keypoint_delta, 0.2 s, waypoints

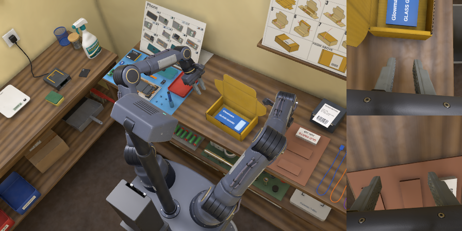R 273 1400 852, 0 100 0, 64 0 77, 70. L -70 1370 1102, 31 91 -29, -68 0 -74, 26. Base. Camera 1511, -12 81 57, 99 15 0

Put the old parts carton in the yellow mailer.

R566506507503501499501500500 L500500500 B500500500
